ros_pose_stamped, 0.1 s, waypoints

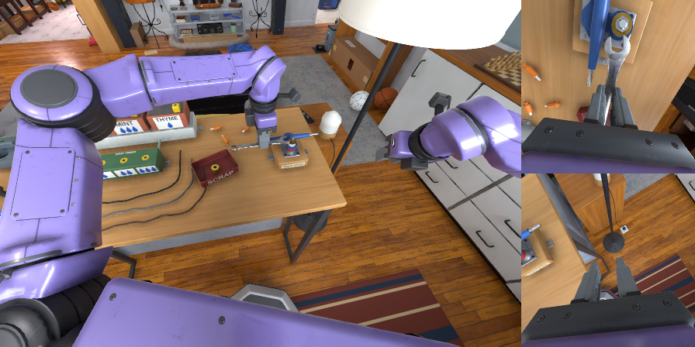R 501 -247 144, 50 1 -87, 1 -100 0, 28. L 539 81 102, 0 -1 -100, -92 -38 0, 14. Base. Head 10 54. Camera 128 22 516, 58 9 -81, 17 -99 1
right_pose: {position: {x: 0.5011, y: -0.2468, z: 0.1436}, orientation: {x: -0.966, y: -0.004, z: -0.259, w: 0.002}}
right_gripper: {position: 0.0282}
left_pose: {position: {x: 0.5388, y: 0.0814, z: 0.1018}, orientation: {x: 0.831, y: -0.557, z: 0.001, w: 0.002}}
left_gripper: {position: 0.0144}
base: {forward: 0.0000, left: 0.0000, turn_left: 0.000}
head: {pan: 0.167, tilt: 0.942}

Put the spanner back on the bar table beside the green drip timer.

right_pose: {position: {x: 0.5043, y: -0.2414, z: 0.1428}, orientation: {x: -0.965, y: -0.002, z: -0.262, w: 0.007}}
left_pose: {position: {x: 0.5283, y: 0.1106, z: 0.1216}, orientation: {x: 0.863, y: -0.505, z: 0.001, w: 0.006}}
left_gripper: {position: 0.0000}
